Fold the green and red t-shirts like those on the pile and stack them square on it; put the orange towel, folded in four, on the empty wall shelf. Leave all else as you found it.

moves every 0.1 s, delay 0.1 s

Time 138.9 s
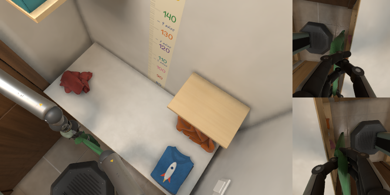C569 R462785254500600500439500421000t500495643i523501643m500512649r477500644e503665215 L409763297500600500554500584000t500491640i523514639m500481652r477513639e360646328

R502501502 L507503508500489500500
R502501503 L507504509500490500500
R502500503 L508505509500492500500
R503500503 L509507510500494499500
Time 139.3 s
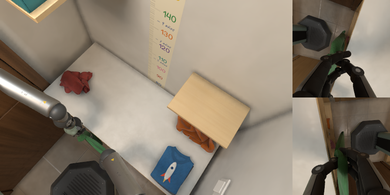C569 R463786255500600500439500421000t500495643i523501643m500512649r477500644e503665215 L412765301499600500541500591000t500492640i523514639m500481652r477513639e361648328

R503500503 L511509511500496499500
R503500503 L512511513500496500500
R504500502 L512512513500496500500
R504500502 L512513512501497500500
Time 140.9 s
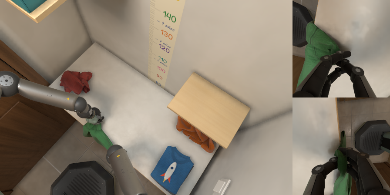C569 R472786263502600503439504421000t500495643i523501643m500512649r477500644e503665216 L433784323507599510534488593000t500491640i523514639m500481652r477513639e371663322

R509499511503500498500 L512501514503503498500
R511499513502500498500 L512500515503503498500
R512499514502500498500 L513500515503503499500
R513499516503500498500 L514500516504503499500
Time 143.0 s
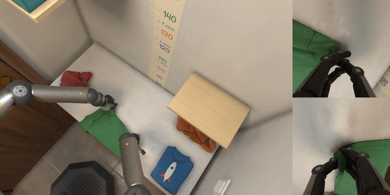C569 R491786286511598514440518422000t500495643i523501643m500512649r477500644e499665222 L452785345516596521545474586000t500491640i523514639m500481652r477513639e383669314

hold
hold
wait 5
B502501500
B509501500
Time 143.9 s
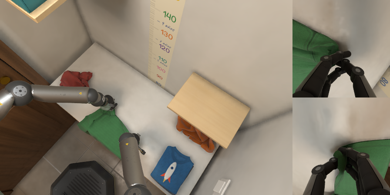C569 R491786286511598514440518422000t500495643i523501643m500512649r477500644e499665222 L452785345516596521545474586000t500491640i523514639m500481652r477513639e383669314

B520500501
B531500501
B538500500
B540500500
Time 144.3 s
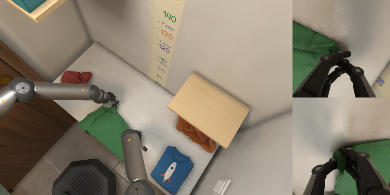C569 R495786292511598514440518422000t500495643i523501643m500512649r477500644e503665229 L455784351516596521545474586000t500490640i523514639m500481652r477513639e387669320

B539500500
L497497498500500500500 B533500500
L497496497 B525500500
B513500500
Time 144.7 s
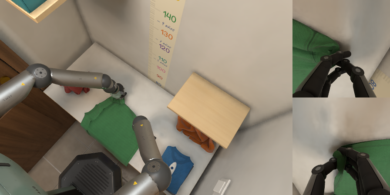C569 R506787306510598514440517422000t500495643i523501643m500512649r477500644e514665242 L467786365515597521545475586000t500491640i523514639m500481652r477513639e397669334

hold
hold
hold
hold
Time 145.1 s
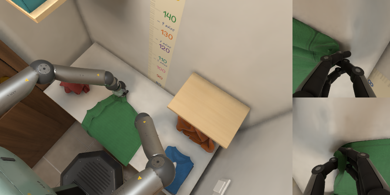C569 R508786308511598514440518422000t500495643i523501643m500512649r477500644e516664244 L468785367516597521545474586000t500491640i523514639m500481652r477513639e399668337

hold
hold
hold
hold
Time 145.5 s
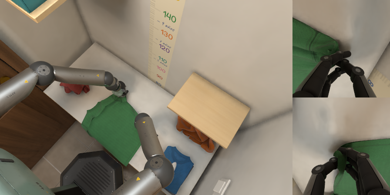C569 R508787308510598514440517422000t500495643i523501643m500512649r477500644e515665244 L469785367515597520545475586000t500490639i523514639m500481652r477513639e400669336

hold
hold
R500499500 L500499500
R503499504502500499500 L503499503502501499500
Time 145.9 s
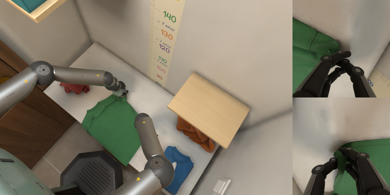C569 R508786308511598514440518422000t500495643i523501643m500512649r477500644e516665244 L468785367516597521545474586000t500491640i523514639m500481652r477513639e400669337

R507499508504500497500 L507499507505502497500
R513499512506500495500 L511498512508503495500
R516498516508500493500 L514498516511503494500e502512495
R518497518509500493500 L516499517511504494500e503514493
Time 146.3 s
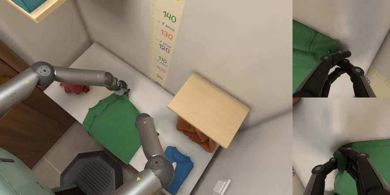C569 R512786312515597519441524423000t500495643i523501643m500512649r477500644e516665244 L472785371520594527546467582000t500491640i523514639m500481652r477513639e400669336

R518498519510500493500 L516499518511504494500
R518498518510500493500 L516498518511504494500
R518498518509501492500e498513496 L516499517512504493500
R518498518509501492500 L517498517512504493500
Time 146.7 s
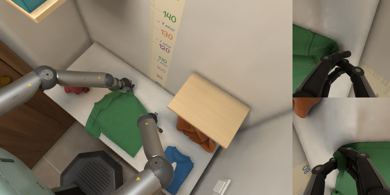C569 R520786321525591533444541428000t500495643i523501643m500512649r477500644e515667244 L480785379530587540547450573000t500490639i523514639m500481652r477513639e401674333

R517498516509500493500 L515499517511504494500e506520486
R513498514508500494500 L513499514509503495500e505519485
R509498510506500496500 L507499510506502496500
R504498505 L503498505
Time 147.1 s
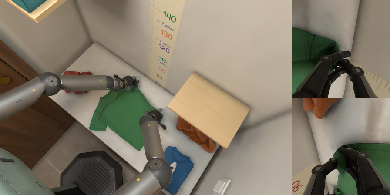C569 R528785328534584543449555434000t500495643i523501643m500512649r477500644e515671243 L487785387539577551546436561000t500491639i523514639m500481652r477513639e403680329

R501498501501500499500 L500499500502500499500
R499499499
hold
L498498499
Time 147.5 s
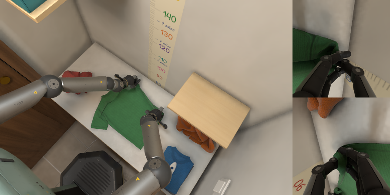C569 R529785330535582546450558436000t500495643i523501643m500512649r477500644e514671243 L488784389541574553545433558000t500490639i523514639m500481652r477513639e404682328

hold
hold
R500499499
hold
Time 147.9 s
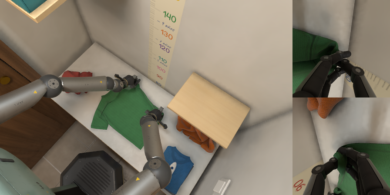C569 R529785330535582546450558436000t500495643i523501643m500512649r477500644e514671243 L488784389541574553545433558000t500491639i523514639m500481652r477513639e404681328

hold
hold
R499498499 L498493498
R499497499 L496487497
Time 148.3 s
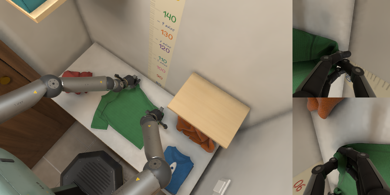C569 R529785330535582546450558436000t500495643i523501643m500512649r477500644e514671243 L488784388541574553545433558000t500491639i523514639m500481652r477513639e404681328

R500495500501500499500 L494480495
R500494500 L492477493
R499494499501500499500 L491477492
R499495499502500499500 L491479490
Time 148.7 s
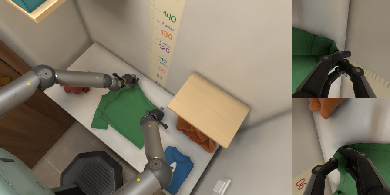C569 R530783330536581546450559436000t500495643i523501643m500512649r477500644e515671243 L486776386541574553545433558000t500490639i523514639m500481652r477513639e399674335

R500496499 L490483489
R500496499501500499500 L490486489
R499497498501500499500 L489488488
R499498497501500499500 L487489485
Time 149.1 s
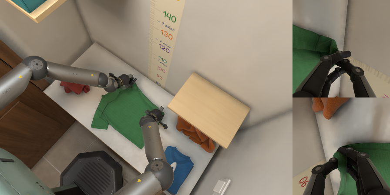C569 R530782330537580548451561437000t500495643i523501643m500512649r477500644e516670242 L482769382541574553545433558000t500491639i523514639m500481652r477513639e393667341

R498497497501500499500 L485491483
R497497497501500499500 L484492482
R497498496501500499500 L484494481
R497498496501500499500e501505495 L485495481e493494504
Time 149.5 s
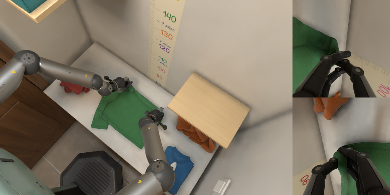C569 R529781329538578549452562438000t500495643i523501643m500512649r477500644e517669241 L476766375541574553545433558000t500491639i523514639m500481652r477513639e387663345

R498499496502500499500e502507493 L486498483
R498500495e501508495 L486502483
R497500495501500499500e501505496 L485506483499500500500
R496500496 L486508483
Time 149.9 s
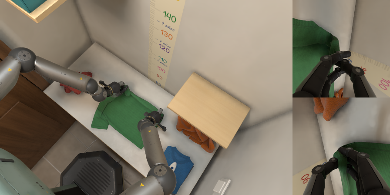C569 R528781327539577550453564439000t500495643i523501643m500512649r477500644e518671238 L470766367541574553546433558000t500490639i523514639m500480652r477513639e383661347

R496501495501500499500 L485511483
R496500495 L486512484
R496501494501500499500 L488512486
R497501494 L489513486
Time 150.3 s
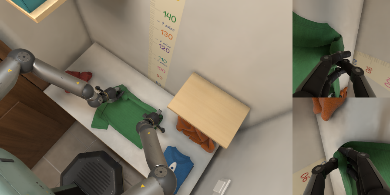C569 R527782325540576551453565440000t500495643i523501643m500512649r477500644e519672237 L464771360541574553545433559000t500491639i523514639m500481652r477513639e380664347

R497502495501500499500 L489514487
R497502496 L489515487e494516497
R497502496501500500500 L490516488e494518496
R497501496 L491516490
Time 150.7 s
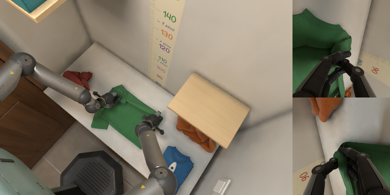C569 R526783324541575552454566441000t500495643i523501643m500512649r477500644e519673236 L460778355541574553546433559000t500491639i523514639m500481652r477513639e379669346

R497502496501500499500 L493513492
L495510493
R499500499 L497505496
hold
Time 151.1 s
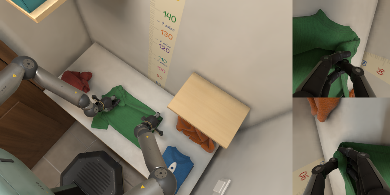C569 R525784323541574553455567442000t500495643i523501643m500512649r477500644e519673235 L457784352541574553546433559000t500491639i523514639m500481652r477513639e378673345

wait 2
L500499500
hold
L501499499
L500499499
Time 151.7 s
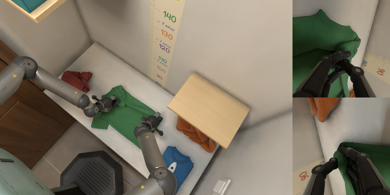C569 R525784323541574553455567442000t500495643i523501643m500512649r477500644e519673235 L457784352541574553546433559000t500491639i523514639m500481652r477513639e379673345

hold
hold
Lm500533486
Rt500505497i500502501m500489496r500502501 Lt500494494i500494502m500530488r500495502
Rt500498500i500506502m500495497r500507502 Lt500508501i500483505m500518492r500484505
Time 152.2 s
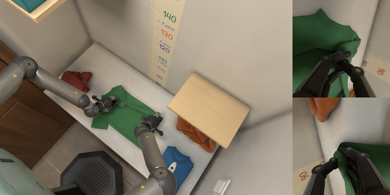C569 R525784323541574553455567442000t500495643i523501643m500512649r477500644e519673235 L457784352541574553546433559000t500490639i523514639m500480652r477513639e379673345

Rt500493501i500509503m500499498r500510503 Lt500520505i500478506m500509494r500480506
Rr500509502 Lt500524507i500481505r500481505
Rt500493501 Lt500533510i500496503m500514495r500496503
Rt500497501 Lt500550506i500509498m500516494r500508498
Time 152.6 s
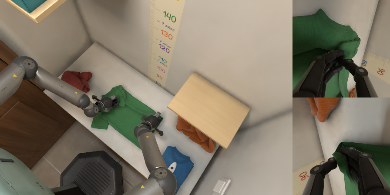C569 R525784323541574553455567442003t500490644i523509646m500511647r477509646e519673235 L457784352541574553546433559000t500505642i523495645m500487648r477495645e379673345

Lt500526503i500516494m500519493r500516494
Rt500498500i500503500m500502500r500502500 Lt500498497i500520492m500520492r500520492
Rt500497500i500504500m500503500r500503500 Lt500483496i500508497m500508497r500508497
Lt500480496i500489504m500489504r500489504
